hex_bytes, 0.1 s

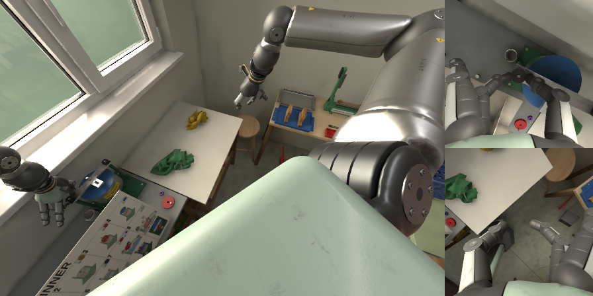R 98 443 522, -13 97 22, 85 0 53, 37, tips 0 -28 145, 23 102 129, 0 26 146, -23 102 129. L -625 620 160, -27 96 -4, 0 4 100, 20, tips 0 20 144, 23 -93 137, 0 -18 146, -23 -96 135. Base. Camera 835, 0 84 55, 100 0 0

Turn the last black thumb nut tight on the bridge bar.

7FF7FC7FE800800800B4E8008008008008008008008008008008008008077F0801728832A9CF5380080080080080080080080080080081180C800800800
